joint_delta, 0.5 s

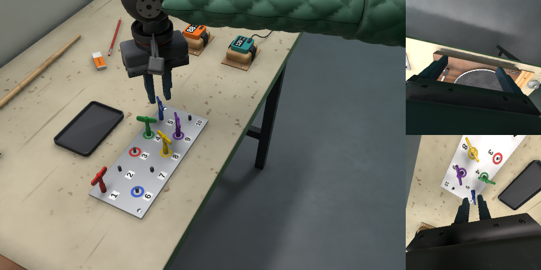R joints 84 41 -77 74 83 -98 74, 952 -336 77, 0 0 -100, 67 74 0, 20. L joints 81 42 -60 105 -91 115 -119, 753 200 211, 0 0 -100, 0 100 0, 110. Torso joints 514. Camera 632 128 576, 29 -60 -74, -90 -44 1

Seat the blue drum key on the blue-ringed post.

R483500499498489517497500 L500500500501500500500500
